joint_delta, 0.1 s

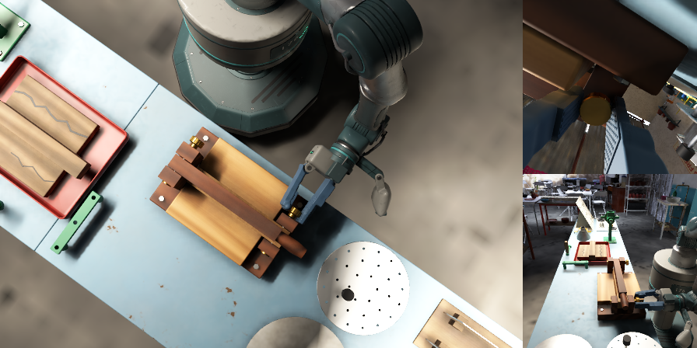R joints 10 48 124 -109 88 160, 483 -317 77, 16 -99 0, 96 16 -22, 29. Torso joints 79. Base. Camera 437 -390 1314, -6 6 -100, 71 71 0

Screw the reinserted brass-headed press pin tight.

R499516494494506254515 B500500500
